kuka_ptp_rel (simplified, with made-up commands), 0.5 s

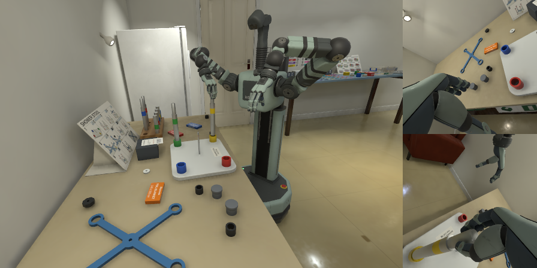R joints 144 41 65 114 41 -34 -65, 419 -68 289, -1 0 -100, 37 93 0, 14, tips 13 25 104, 20 51 106, 5 52 106, -9 36 47. L joints 154 47 57 115 71 -11 -25, 473 235 294, 0 0 -100, -100 0 0, 81, tips 13 10 103, 18 -89 104, 3 -89 105, -11 -90 102. Torso joints 594. Base. Camera 1181 650 521, -62 -67 -40, -72 70 -5

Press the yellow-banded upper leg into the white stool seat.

R: PTP_REL {A1 -0.17, A2 -0.06, A3 -0.25, A4 0.11, A5 -0.27, A6 0.30, A7 -0.02}
R: GRIP(0.6)
L: PTP_REL {A1 -0.05, A2 -0.05, A3 -0.02, A4 -0.10, A5 -0.03, A6 -0.01, A7 -0.05}
